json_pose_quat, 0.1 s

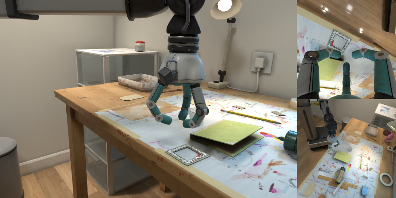R 28 -822 58, 0 0 -100, 74 67 0, 30, tips 0 -23 133, 20 11 133, -20 11 132. Camera -435 -808 241, 96 11 -27, 12 -99 2
{"arm": {"position": [0.028, -0.822, 0.058], "rotation": [0.001, 0.407, 0.914, 0.000], "gripper": 0.030, "thumb": [0.000, -0.023, 0.133], "index": [0.020, 0.011, 0.133], "middle": [-0.020, 0.011, 0.132]}}

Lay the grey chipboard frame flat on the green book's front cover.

{"arm": {"position": [0.028, -0.822, 0.057], "index": [0.020, 0.012, 0.133], "middle": [-0.020, 0.012, 0.133]}}
